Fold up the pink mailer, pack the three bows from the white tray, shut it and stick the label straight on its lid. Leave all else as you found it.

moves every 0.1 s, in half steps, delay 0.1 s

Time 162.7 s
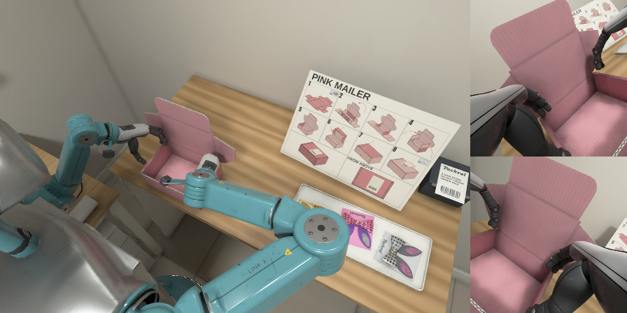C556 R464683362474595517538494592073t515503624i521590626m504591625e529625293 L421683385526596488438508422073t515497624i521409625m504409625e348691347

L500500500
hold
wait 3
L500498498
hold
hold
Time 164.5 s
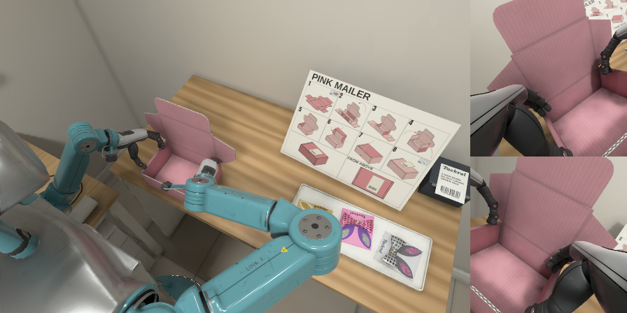C556 R462692362474595516536494593073t517503624i521590626m505591625e527630295 L419689385528595487444506417073t519497624i521409625m504409625e346693341

Lt495500501
Rt497500500m499499500 L503530496t494500501
Rt496500500
Rt495500500m498499500 Lt493500500
L503530496t492500500
R504500501t494500500 Lt491500500
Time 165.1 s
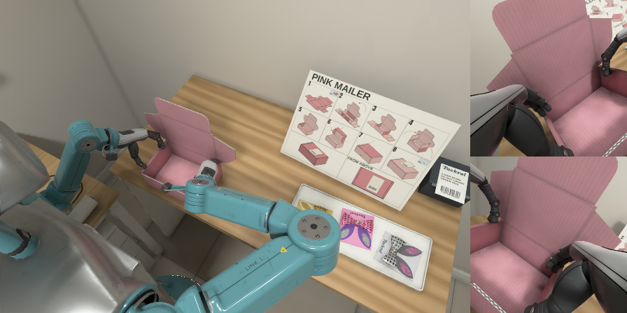C556 R461692362474595516536494593073t517503625i521590626m505591625e527631295 L419689385528595486444505417072t519497625i521409625m504409625e346693342

R504486503 L503526496
R504472503500500500500 L503522496t490500500
R506470501 Lm499500501
R506478499t497499499 Lt490501499
R506490499m501500500 Lt490501499m500499501
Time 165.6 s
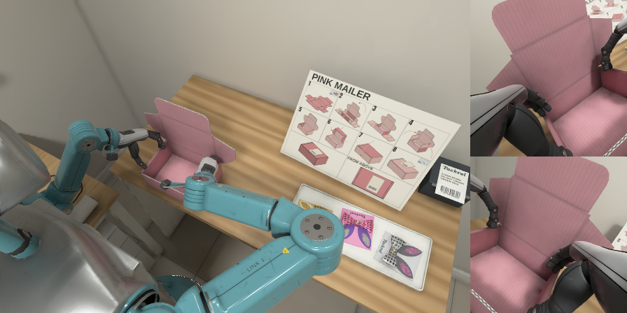C556 R462687362474595516536494593072t512503624i521590626m503591625e528628294 L419689385528595487444505417072t517497625i521409625m504409625e347693342

R506502499t502500500
R504512501t503500500e500496500 Lt490500499
R502516502e500504500
R500516502t502500500e498508502 Lt489500499
R500520500 Lm501499500
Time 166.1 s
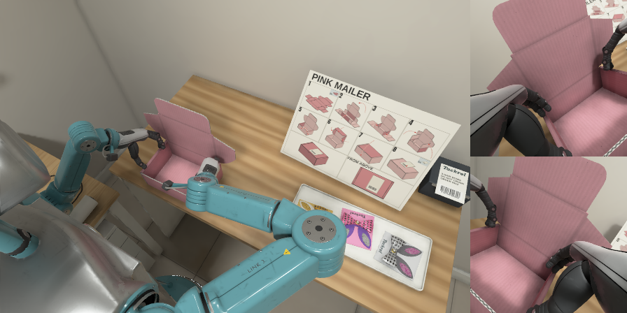C556 R463688362474595517536494593073t514502624i521590626m504591625e528628294 L419689385528595487445505417073t516497624i521409625m503409626e347693342

R500528500
R498534500
R498534500 Lt490501499
Rt500502501 Lm500501500
Rt499502501
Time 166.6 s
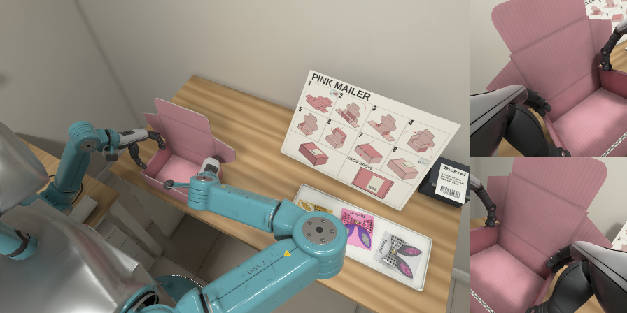C556 R464689362473595515536495593074t516502624i521590626m504590625e528628293 L419689384528595487444505417072t515496624i521409625m504409626e347693342

Lt491502499
Rt499503501
hold
R496530497 L498520502
R494510499t498503501 L498500502
R487488504t498503501 L497478504501500496500t496497500i500503500m500503500
R469480517504508499500 L486462512496498489500t503491501i500509500m499508500
R450484530504514499500t500501500e458498562 L469462517488498484500t507496501i500502500m500504500
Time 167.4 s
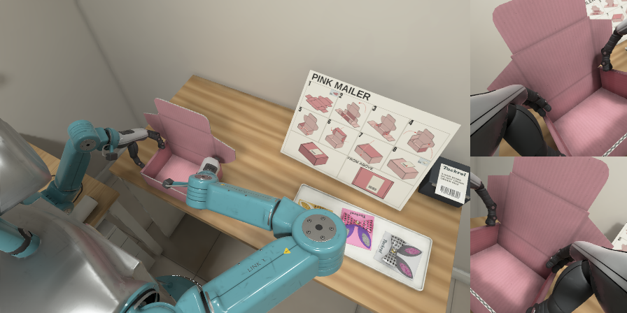C556 R462687363473595515536495593072t514504625i521590626m504591625e527627297 L419686385529595486444505417070t508496624i521411625m504410626e347692344

R442514535502514498500t501499499 L453476529481496479500t506486500i500509500m500505499
R444544535500514498500t501498499 L443488539476494474500t503501500i500502500m500502500
R462574524500510500500 L441492541474494472500t501498500i500505500m500505500
R480590511e471558516 L441492541474494472500t500499500i500503500m500505500
R493584503e481548503 L448496544474494473500t500493500i500505500m500502500
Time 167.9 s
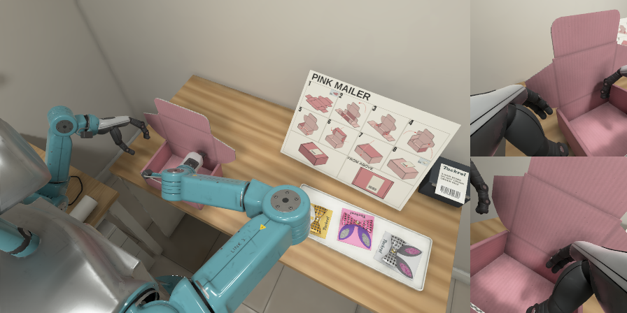C556 R450694370476595518546495589072t515503624i521590626m504591625e515634309 L407680392547583472448501414056t515489625i521418625m504417625e343691343

R496566501e488538500 L459500552474494473500t501479497i500513498m500505499
R498546502e492528499 L479504566474492473500t500500499i500501500m500501500
R500528500 L499510579474492473500t500504500i500497500m500501500
R500524498 L520516588474494473500e541482549
R500528498 L535520597476494474500e550476557
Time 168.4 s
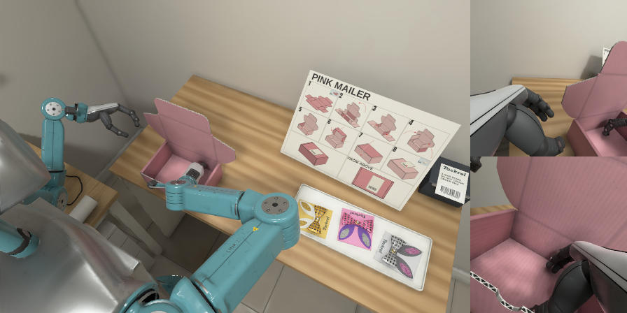C556 R449708371475595519546494588074t515502624i521590626m504591625e512643310 L401679410570557456453491412046t515483624i521423625m504421625e346688351

R500528498t500502501 L552520593476492474500e556472556
L564518577476492476500
L577514539483494483500
L579508501491496491500
Rt499504501m500501501 L554502468501498494500e517524468
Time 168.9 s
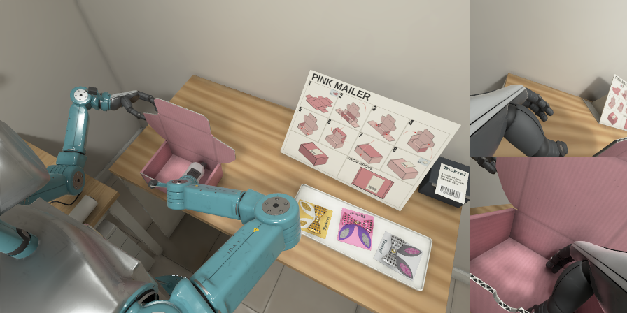C556 R449708371475595518546495589074t516501624i521590626m504590625e512642310 L417682427581532451454483413049t515485624i521421625m504421625e360683360

L522494453507498495500e487532455
L495490446513500494500e476534449
Rt499504500m499501501 L482490448515500492500e476530447
L484492447516500490500e466526446
L493494444516500490500t501501500e466524446
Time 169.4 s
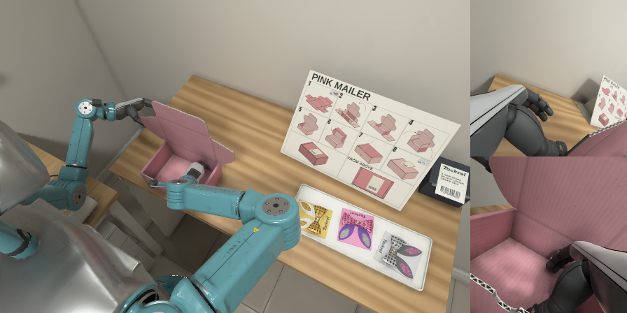C556 R449708371475595518546495589074t515502624i521590626m504590625e512642310 L419680414584531455454494411048t514484624i521421625m504421625e354691347

Rt499505501m499502501 L509498445507500495500e471518455
Rt499505501 L524502451496502501500t501504500e477510468
L539502458489502506500e493506483
Rt499505500 L548502465485500506500t502501500i500502500m500502500e510504489
L549502475489500504500t502496500m500501500e517504493
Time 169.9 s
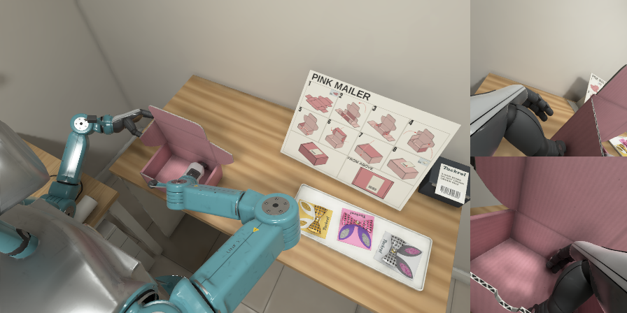C556 R449708371475595518546495589074t515502625i521590626m504591625e512642310 L424679400583531455454495411048t514484624i521421625m504421625e350694339

R500530498t499505500 L541504482t502488499i500507500m500503500e509502497
L532504491t502478496i499513498m500506499e504502501
Rt499506501 L523504498t503471492i499519496m500510498e504500501
L518502501t501482495i500511497m500507498e502500502
Rm500501501 L516502501t501487497i500511498m500508499e495498505
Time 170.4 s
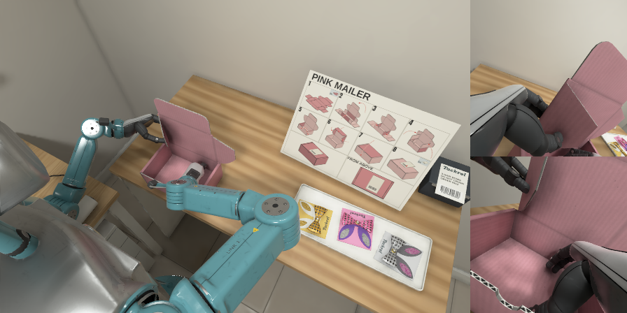C556 R448708371475595518546495589074t515502624i521590626m504591625e512643310 L432679397583531454454492412017t516464621i520434623m504429624e352694339

L514502500i500511498m500506500e493498507
L514502500t501493499i500511498m500506500e493496507
L516502503t501491498i500511497m500506499
Rt499507501 L518502501t501489497i500510497m500506499
L518504499t502487495i499512496m500506498
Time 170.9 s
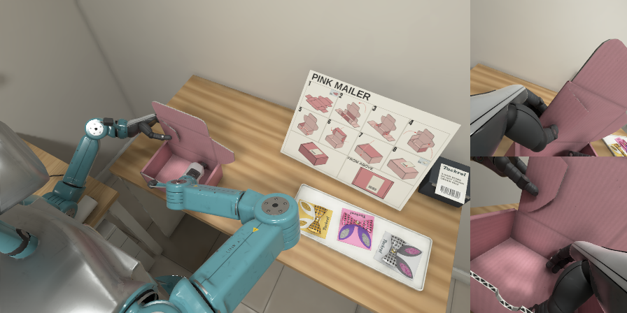C556 R449708371475595518546495589074t515502624i521590626m504591625e512642310 L435679397583531454454492412004t516458620i521441623m504437623e350694340

Rm501500500 L514504498t502486494i499514495m500507498
Rt500505500 L512504498t502485494i499515495m500508498
Rm501499500 L512504498t502484493i500516494m500508497
L512504498t503482492i500517494m501509497
Rm501498501 Lt503480491i500518493m501510496
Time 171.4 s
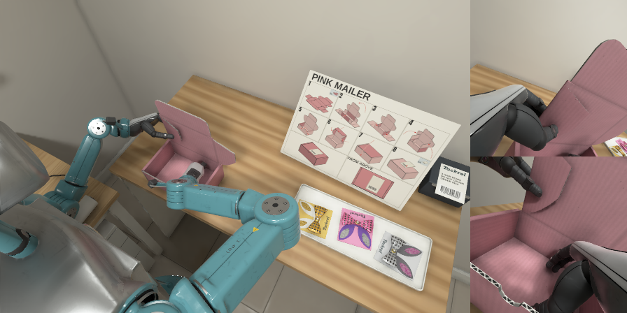C556 R449708371475595518546496589072t515504624i521590626m504592625e512642310 L437679398583531454454492411002t516457621i521442623m504439624e352694341

Rt500504501 L511504498t503479490
Rt500503501 L511504498t503478490i498519492m500511496
Rm500497500 L511504498t503477489
Rt500502501 L511504498
Rm499497500
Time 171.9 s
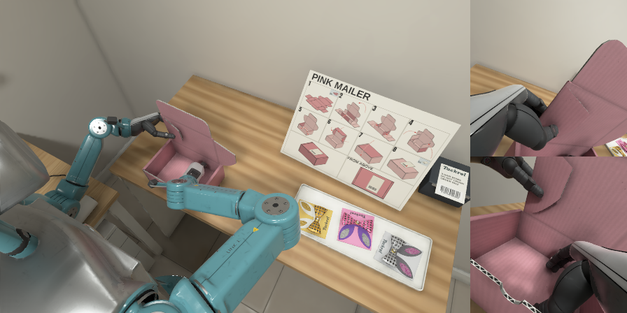C556 R449708371475595518546496589072t515505624i521590626m505592626e512642310 L437679398583531454454492411002t515457621i519442624m504440624e352693342

hold
Rt501501500
Rt501500500
Rm499498500 Lt504483492i501515494m500508496
L504506499498508502500t501494498i501505498m500503499
Rt502500501 L498506500498512502500t500501500i500499500m500499500
L483506507500512502500t500501500i500499500
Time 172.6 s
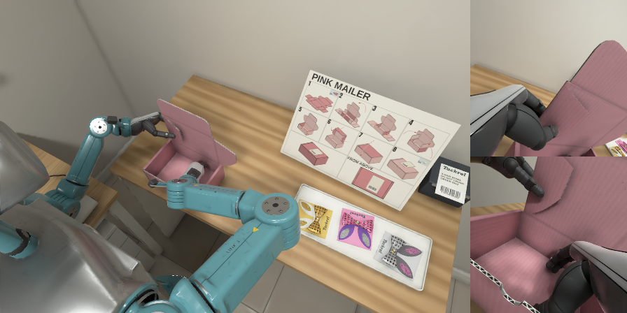C556 R449708371475595518546496589071t514504624i521590626m505590625e513642310 L437679398582531452452492413003t515458621i518441624m504439625e352693344

Rt502500501 L465504515
Rt501499500 L453502527500502500500
L444502535t500502499i499498499m500498499
Rm498500501 L432502546t500514501i500490500m500491499
R497524495t500499500 L423502550t500521503i502482501m500484500
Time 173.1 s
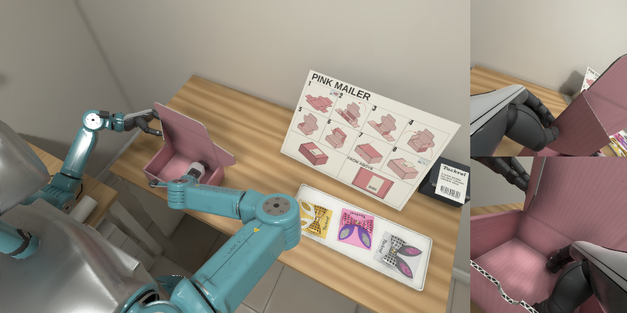C556 R449708371475595518546496589071t516504624i521590626m504590625e513642310 L428679402580531448448492415007t515460621i518439624m504437625e347691346

R497502493 L426500545504504503500t500524503i503481501m500483501
R499474492 L438500532509508506500t500506502i503498501m500500501
R503440492t500498500e512464500 L458496509517514509500t500505500i502499500m500500501
R508420489t500502500i500498500m501498500e519448497 L475494490524520512500t500506500i501496500m500497500
R515414480t500508500i500492500m501493499e526444488 L487496482526522512500t500512500i500490500m500490500
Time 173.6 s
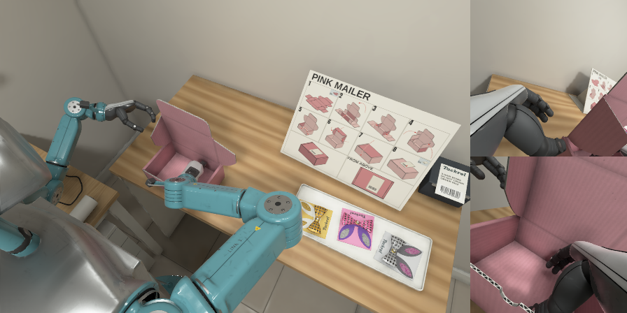C556 R449700370476595519546494589072t515503624i521590626m503590626e515636309 L411679411574539446442497419041t515481624i521424625m504425626e338685354

R523416471500498500500t500504500i500499500m501497499e532444475 L491496478528522513500
R532430467500492498500t500509500i500495500m501497499e541448462 L492496476528524513500
R536450465499482496500t500501500i500498500m501498500 L492496474528524515500
R541476470499472494500t500504500i500496500m500495500 L492496476528522515500
R545492473499466492500t500503500i500496500 L492496476528522513500
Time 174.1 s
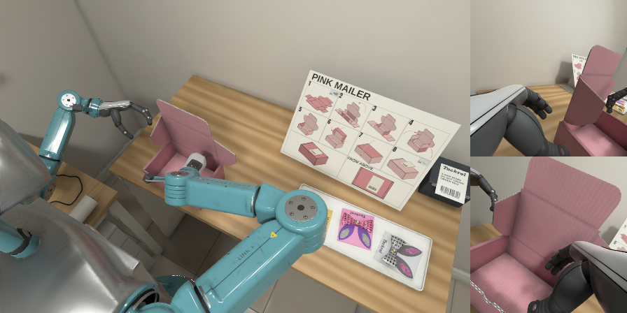C556 R455683362476595518541493591059t516511625i521584626m504585625e523626302 L407679405558560445427507432062t515492625i521415626m504415626e335682356

R547502473500464490500i500495500m500495500 L492496474528524513500
R547504475500462490500t500510499i500493499e536476431 L492496474528524515500
R549504475499462492500t501524496i500485498m500492499e532474428 L490496476528522515500
R551502472499462492500t500502500i500498500m500499500e528474426 L490496474528522513500
R558502469499462492500t499494501i500504501e522470427 L492496474526524512500
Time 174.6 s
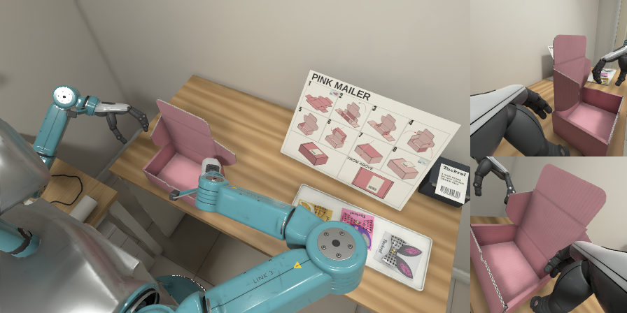C556 R469682354480598509504491600033t516526623i521572624m504576625e535619279 L404678399537581455413513453062t515492625i521415626m504415626e331678359

R564502468499462492500i500508501 L492496474526524514500
R572500469500462490500m500502500 L490496474528522515500
R576498468500464490500e509482431 L490498472528522513500
R576496466500464490500e506498436 L490498474526522512500
R576496466500462490500e506518436 L492498474526522512500
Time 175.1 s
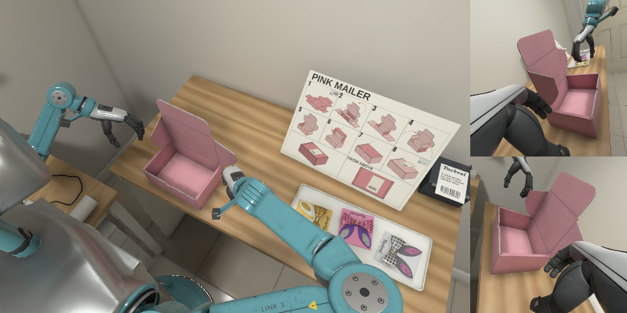C556 R488682345486599504470492595049t515515625i521579625m504579625e538613260 L401678392518594472404511476062t515492625i521415626m504415626e327675360

R578498466500462490500 L492498474526522512500
R577498464499462492500 L492498476526524512500
R576498466499460492500 L490498488524524512500
R576498466500462490500 L489498504521522509500
R570500469499466492500 L489500529515522507500
